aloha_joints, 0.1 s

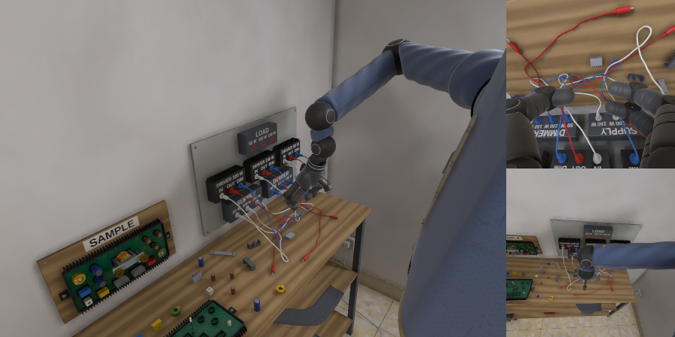R joints 100 53 -118 134 -73 -31 92, 613 -304 179, 36 -10 -93, 24 97 -1, 43, tips 0 -33 159, 15 32 160, -15 32 160. Torso joints 828. Base. Camera 113 538 750, 60 -70 -40, -77 -63 -6
[1.740, 0.932, -2.051, 2.342, -1.277, -0.549, 1.611, 0.28, 0.000, -0.033, 0.159, 0.015, 0.032, 0.160, -0.015, 0.032, 0.160, 0.828, 0.000, 0.000, 0.000]

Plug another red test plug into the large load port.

[1.694, 0.929, -2.059, 2.259, -1.203, -0.514, 1.518, 0.29, 0.000, -0.034, 0.159, 0.015, 0.033, 0.160, -0.015, 0.033, 0.160, 0.830, 0.000, 0.000, 0.000]
